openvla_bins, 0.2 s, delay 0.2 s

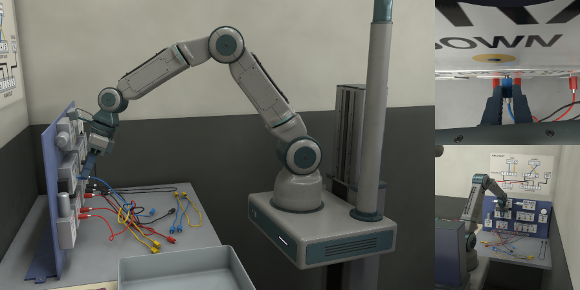R -380 79 1166, -38 92 9, -29 -21 93, 12. Base. Camera 555, -1 -97 -23

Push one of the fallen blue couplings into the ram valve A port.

130 128 129 128 128 128 0 128 128 128
